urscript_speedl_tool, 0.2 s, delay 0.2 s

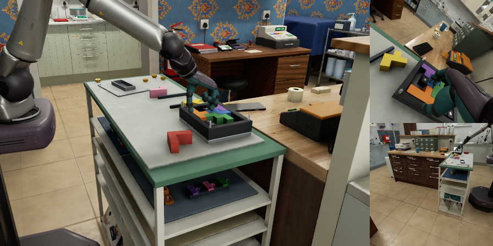R 58 357 960, 0 100 2, 90 -1 44, 55, tips 15 12 124, 23 82 125, 6 82 125, -10 41 66, -21 40 59. Base. Camera 1294, 1 40 92, 100 -2 0

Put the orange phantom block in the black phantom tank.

speedl(in_tool([-0.118, 0.043, 0.034, -0.41, -0.07, -0.01]), a=5)
rq_move(110)
set_thumb([0.000, 0.000, 0.000])
set_index([0.000, 0.000, 0.000])
set_middle([0.000, 0.000, 0.000])
set_ring([0.000, 0.000, 0.000])
set_little([0.000, 0.000, 0.000])
set_base([0.000, 0.000, 0.00])
